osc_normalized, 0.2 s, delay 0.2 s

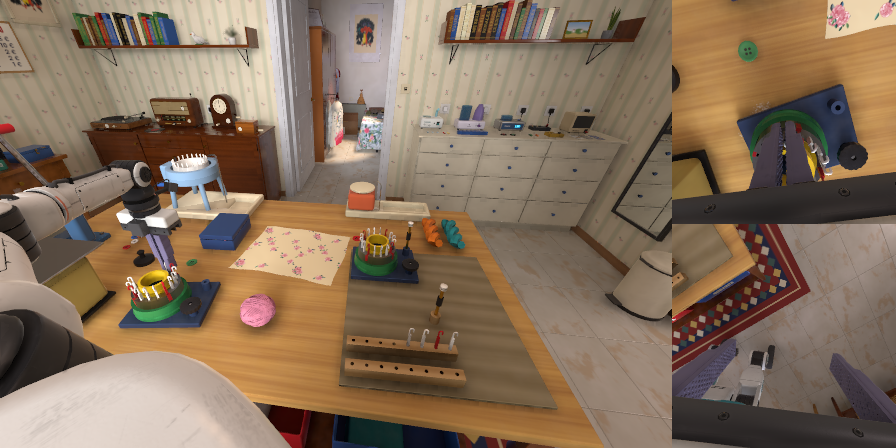R 433 -250 384, 0 0 -100, 0 -100 0, 128. L 199 781 98, 0 0 -100, 58 -82 0, 6. Base. Head 46 32. Camera 133 64 572, 59 61 -52, 72 -70 0

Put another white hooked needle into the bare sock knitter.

[0.000, 0.000, 0.000, 0.000, 0.000, 0.000, -1.00, 0.039, -0.076, 0.141, 0.000, 0.000, -0.007, 0.88, 0.000, 0.000, 0.000, 0.000, 0.000]
